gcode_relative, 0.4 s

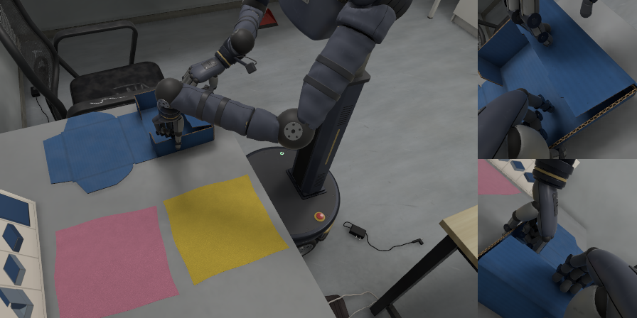R 393 -31 881, 29 4 -96, 95 12 29, 46, tips 15 16 124, 21 81 126, 4 73 124, -12 78 121, -27 80 109. L 488 85 834, -2 34 -94, -6 94 34, 22, tips 9 -36 123, 15 -103 124, 6 -44 74, -10 -40 66, -22 -39 60. Base. Camera 621 798 1633, -27 -58 -77, -93 36 6

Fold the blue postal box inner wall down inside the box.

T1 G91 G1 X6.8 Y1.2 Z-2.8 A-0.5 B1.8 C-1.4 S49.5
T1 M100 (index) -0.3 -2.9 0.3
T1 M100 (middle) 0.1 1.7 -0.3
T2 G91 G1 X0.0 Y0.0 Z0.0 A0.0 B0.0 C0.0 S20.3
